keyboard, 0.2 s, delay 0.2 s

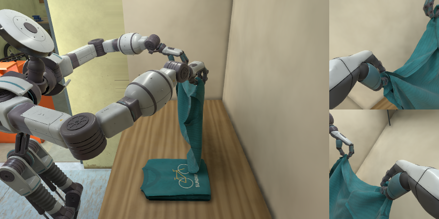R 164 478 1141, 35 84 41, 54 -54 64, 0, tips 23 52 151, 31 72 154, 6 67 152. L 103 549 1541, 40 91 -11, -88 42 22, 0, tips 23 -52 151, 29 -75 155, 5 -69 153. Base. Camera 994, -1 48 88, 100 1 0

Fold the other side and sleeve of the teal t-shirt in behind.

R> d5 r9 w18 L> d14 r19 w32 l2
